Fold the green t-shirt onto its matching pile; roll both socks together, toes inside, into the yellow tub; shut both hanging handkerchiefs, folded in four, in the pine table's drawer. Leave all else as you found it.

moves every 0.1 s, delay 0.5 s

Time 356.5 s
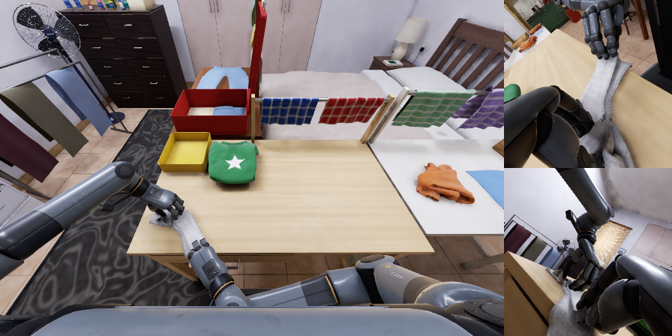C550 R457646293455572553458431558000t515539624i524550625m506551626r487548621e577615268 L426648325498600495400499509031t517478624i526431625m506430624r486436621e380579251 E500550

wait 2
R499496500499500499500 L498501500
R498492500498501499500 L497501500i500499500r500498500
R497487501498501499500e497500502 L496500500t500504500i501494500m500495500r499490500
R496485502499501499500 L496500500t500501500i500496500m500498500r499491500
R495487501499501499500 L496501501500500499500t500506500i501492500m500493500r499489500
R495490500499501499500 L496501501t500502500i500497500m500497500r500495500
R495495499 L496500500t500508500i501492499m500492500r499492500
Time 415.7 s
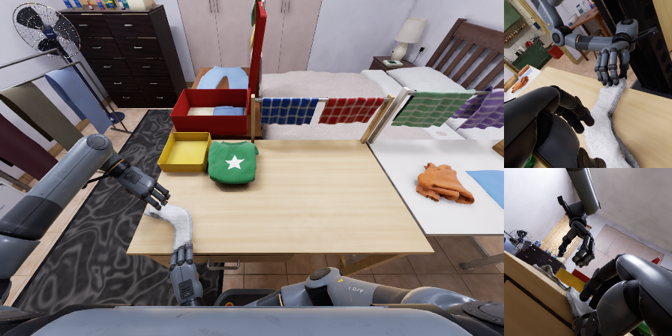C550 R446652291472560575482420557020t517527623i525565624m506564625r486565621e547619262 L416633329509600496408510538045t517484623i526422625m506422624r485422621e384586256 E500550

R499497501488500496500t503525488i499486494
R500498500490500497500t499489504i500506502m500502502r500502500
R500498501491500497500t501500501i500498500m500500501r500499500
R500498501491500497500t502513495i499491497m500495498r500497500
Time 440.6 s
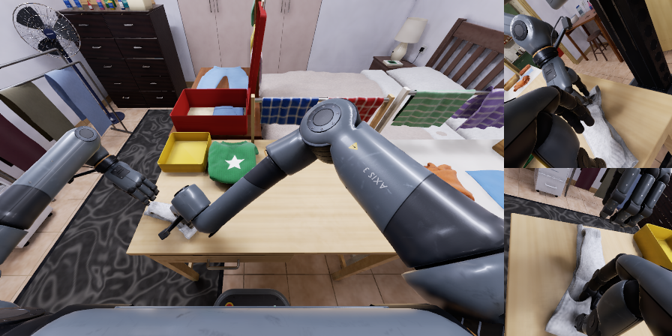C550 R445645315505599488426512566016t517531623i525563624m506563624r486563621e538547315 L406630332509599496408510538045t517484623i526422625m506422624r485422621e383580260 E500550

R500501500502500502500t500498500m500501500
R500497501502500502500
R500492500502500503500t500498500i500501500
R501488500502500503500
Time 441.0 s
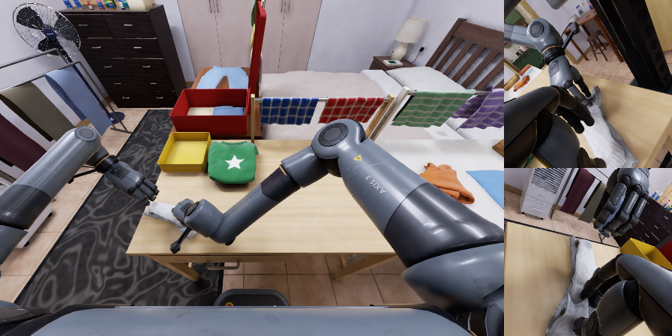C550 R445645316488599503426489567025t517526623i525568624m506568624r486568621e546558316 L406630332509599496408510538045t517484623i526422625m506422624r485422621e382580260 E500550

R501486500503500503500m500501500r500501500
R500486499503500503500t500501500
R500489500503500502500
hold
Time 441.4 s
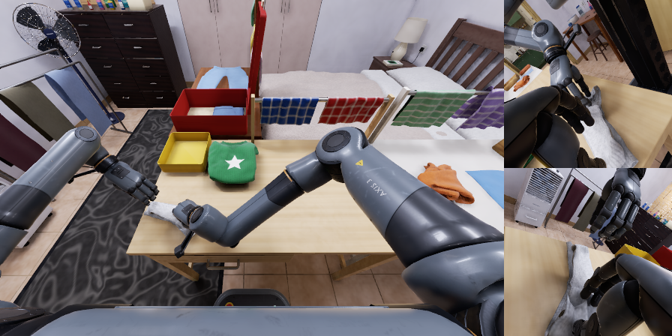C550 R445644316483598508427482566028t517524623i526569624m506569624r485569621e550562316 L406631332509599496408510538045t517484623i526422625m506422624r485422621e383580260 E500550

R500498500500500501500
hold
R500500500500500500500
hold
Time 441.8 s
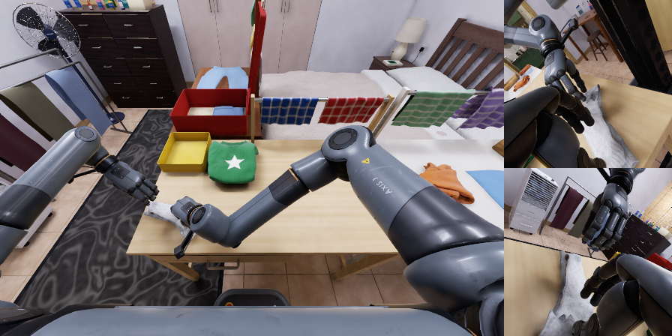C550 R445638316478597512428476565030t517523623i526570624m506570624r485570621e552561316 L406630332509599496408510538045t517484623i526422625m506422624r485422621e382580260 E500550

R502500500t500498500i500502500m500502500r500502500
R508497500501498500500 L501500499
R515493500502496500500t500497500i500503500m500503500r500503500e513490502 L503500498
R523490501503495500500e521486502 L505499497
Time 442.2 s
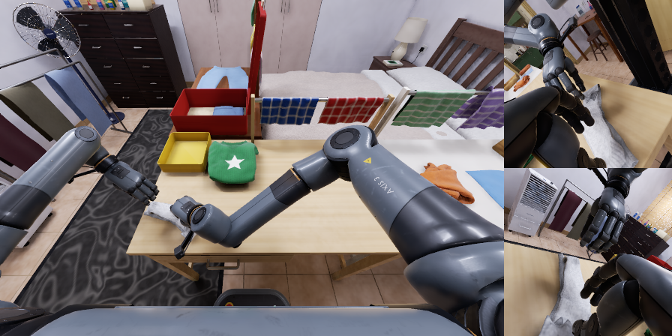C550 R444637316477597513428475565029t517524623i526570624m506570624r485570621e553561316 L406630332509599496408510538045t517484623i526422625m506422624r485422621e382580260 E500550

R530489501503495500500t500496500i500503500m500503500r500503500e530484501 L506499496
R533491501502495500500 L508500496
R534494502502495500500t500497500i500502500m500502500r500502500 L509500495
R535497503501495501500 L512501494500502502500i500501500m500501500
R537500503501494501500t500498500i500502500m500502500r500502500e542494489 L515502492501504503500m500499500r500501500
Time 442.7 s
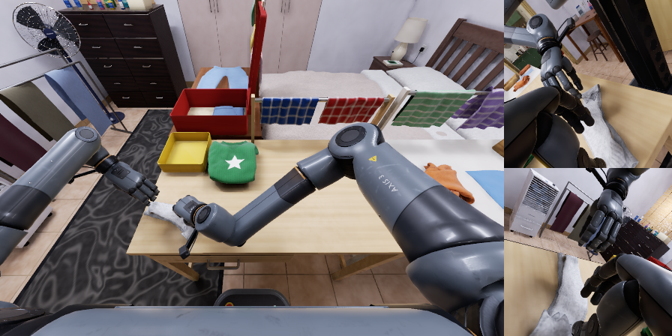C550 R448636316477596514426474562033t517522623i526572624m506572624r485572621e557559317 L407631332509599496408510538045t517484623i526422625m506422624r485422621e383580259 E500550

R541503504501493501500e545496484 L520502489502504503500t500495500i500503500m500501500
R544503505500493502500t500498500i500502500e549498478 L523503487501504504500t500500501i500501500m500499500r500501500
R545503505500494502500m500501500 L527504485501505504500t500494500i500503500m500502500r500501500
R545503506500494502500i500501500m500501500r500502500 L529504484501505504500t500501500i500501500r500501500
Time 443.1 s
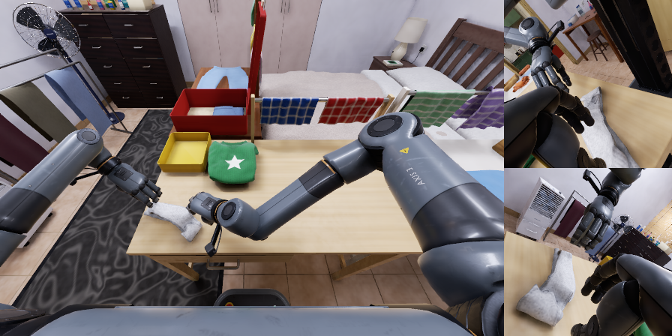C550 R462632317476596516422471555040t516518623i526575625m506575624r485575621e571554316 L410630330509600496408510538045t517484623i526422625m506422624r485422621e382581257 E500550

R543503506500494503500i500501500m500501500 L531505483501504504500i500499500
R540504505500493502500t500498500i500502500m500502500 L532506482502504503500t500502500i500499500m500501500r500501500
R534504505500493502500 L532505482502505503500
R528503505500494502500i500502500m500502500r500501500 L530505482501505504500t500499500m500499500r500501500
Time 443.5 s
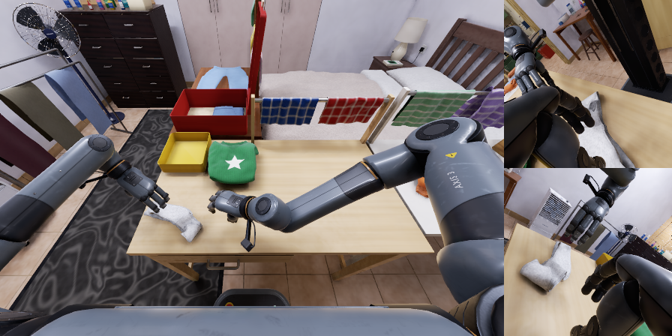C550 R480632318472595515417468546043t516517623i526577625m506577625r485577621e591552309 L418632326503600498410504544042t517482624i526424625m506422624r485423621e382581255 E500550

R521503504500494501500 L528505484501504504500t500495499i500503500m500501500
R513502503500495501500r500501500 L525505486501504503500t500499500i500501500m500499500r500501500
R505501501500497501500 L522504488501505503500t501495499i500503499m500502500
L518503490501505503500t500501500i500501500r500501500
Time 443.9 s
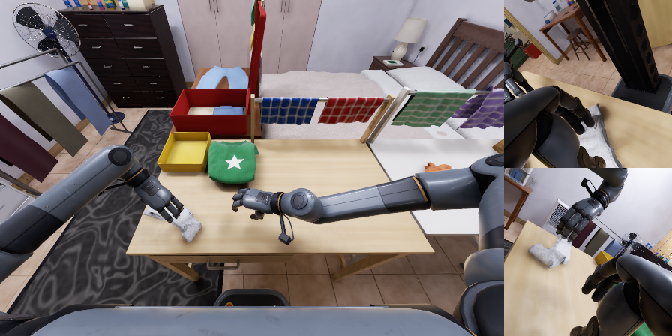C550 R498633321468594513414465538046t516516623i526578625m506578625r485579621e612557291 L431634318497600500413497550041t517482624i526424625m506424624r485424621e382582252 E500550

L513502493502504503500t500498500i500502500m500501500
L508502495501504503500t500502501i500499501m500501501
R500499500 Li500499500
Lm500501500
